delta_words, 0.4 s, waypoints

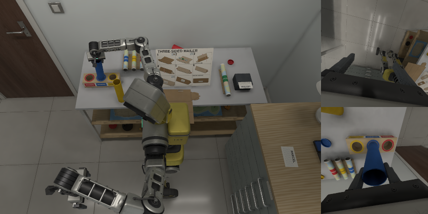R -442 1238 1060, -16 95 26, -96 -9 -27, 53. L -300 955 160, 0 100 0, -3 0 100, 110. Base. Camera 1508, 0 87 49, 100 0 0

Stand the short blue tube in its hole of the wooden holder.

R left 16 down 9 away 12 tipnear 4 tipright 5 close 3 L right 0 B500500500
